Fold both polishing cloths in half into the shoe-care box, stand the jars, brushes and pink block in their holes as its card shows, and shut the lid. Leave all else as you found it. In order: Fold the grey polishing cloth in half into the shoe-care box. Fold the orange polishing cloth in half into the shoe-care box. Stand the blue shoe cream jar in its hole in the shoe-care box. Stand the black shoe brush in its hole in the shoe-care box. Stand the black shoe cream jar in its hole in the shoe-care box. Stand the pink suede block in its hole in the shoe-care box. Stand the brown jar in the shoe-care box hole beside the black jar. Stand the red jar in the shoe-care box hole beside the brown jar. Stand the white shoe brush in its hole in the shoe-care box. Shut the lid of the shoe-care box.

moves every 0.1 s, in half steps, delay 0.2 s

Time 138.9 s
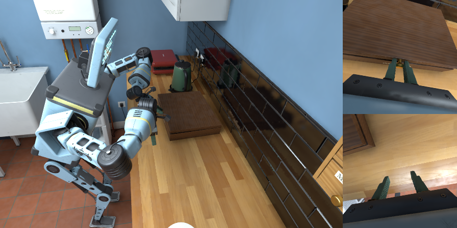C538 R483695443508600501520500402057e456648370 L491704514571569512516500401019e460642581

L495512498
L495514498
hold
hold
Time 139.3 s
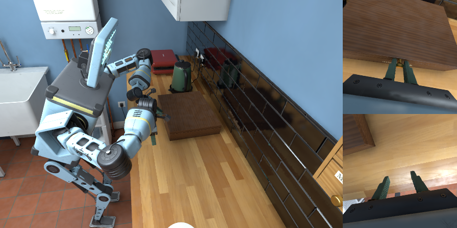C538 R483695443508600501520500402057e456648370 L491706514571570512517500401020e461643580

hold
L496508497500500504510
L495504498500500504520
L487488498
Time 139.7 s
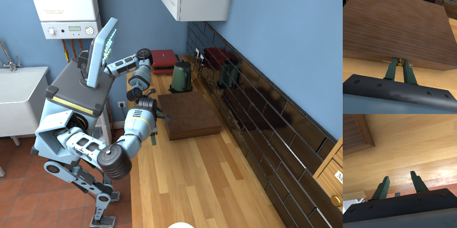C538 R483695443508600501520500402057e456648370 L490706514571570512517500401020e461643580

L478470496500500500516
L469450493e489460497
L468434494500500500518e482448500
L470420495
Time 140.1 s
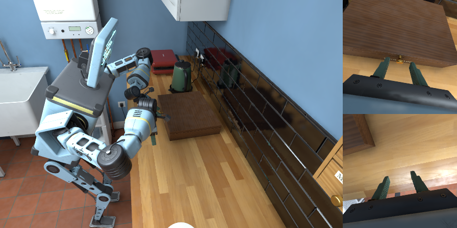C538 R483695443508600501520500402057e456648370 L486702513570571512516500401055e460642580

L475416495498500501510
L480430497
L486450498
L493474499
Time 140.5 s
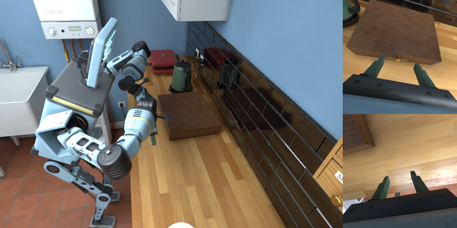C538 R483695443508600501520500402057e456648370 L480686512570571511516500401080e456631580

hold
hold
hold
L500500500
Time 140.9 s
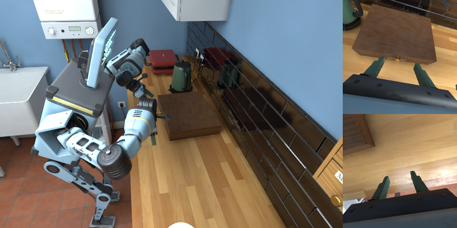C538 R483695443508600501520500402057e456648370 L479681512570571511516500401080e453627581

hold
hold
hold
hold
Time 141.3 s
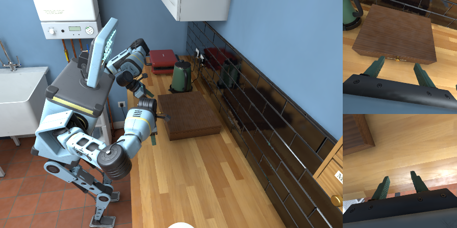C538 R483695443508600501520500402057e456648370 L479681512570571511516500401080e453627581

hold
hold
hold
hold
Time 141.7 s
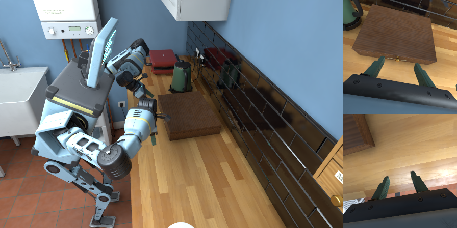C538 R483695443508600501520500402057e456648370 L479681512570571511516500401080e453627581

done
